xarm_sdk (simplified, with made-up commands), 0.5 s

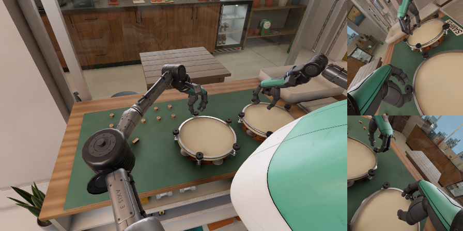R 629 -269 122, -1 0 -100, 90 43 -1, 36, tips 15 21 124, 24 73 126, 7 72 125, -10 40 66, -22 39 60. L 683 -3 98, 0 0 -100, -41 91 0, 27, tips 16 -26 124, 24 -68 125, 6 -69 126, -9 -40 60, -21 -39 55. Base. Camera 112 214 569, 75 -16 -64, -22 -98 -1
right.set_servo_cartesian([629.5, -268.8, 122.0, -179.5, 0.0, 115.6])
right.set_gripper_position(320)
right.move_thumb(15.1, 21.3, 124.2)
right.move_index(23.7, 72.6, 125.8)
right.move_middle(6.6, 72.3, 125.4)
right.move_ring(-10.0, 40.1, 66.0)
right.move_little(-21.7, 39.1, 59.7)
left.set_servo_cartesian([683.3, -3.2, 97.7, 179.8, -0.2, -155.7])
left.set_gripper_position(240)
left.move_thumb(16.0, -26.2, 124.4)
left.move_index(23.9, -67.9, 125.4)
left.move_middle(6.1, -68.7, 125.9)
left.move_ring(-9.3, -39.7, 59.8)
left.move_little(-21.2, -39.2, 54.5)
base.move(0.0, 0.0, 0.0)

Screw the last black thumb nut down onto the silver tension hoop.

right.set_servo_cartesian([629.5, -268.9, 122.0, -179.5, 0.0, 115.6])
right.move_thumb(15.3, 20.8, 124.9)
right.move_middle(6.6, 72.3, 125.3)
right.move_ring(-10.1, 40.3, 65.3)
right.move_little(-21.5, 39.2, 59.8)
left.set_servo_cartesian([683.7, -4.6, 98.3, 179.5, -0.2, -97.9])
left.set_gripper_position(280)
left.move_thumb(15.6, -23.9, 124.4)
left.move_index(23.9, -70.1, 125.4)
left.move_middle(6.1, -70.6, 125.8)
left.move_ring(-10.0, -40.4, 65.1)
left.move_little(-21.6, -39.3, 58.3)
base.move(0.0, -0.1, 0.0)
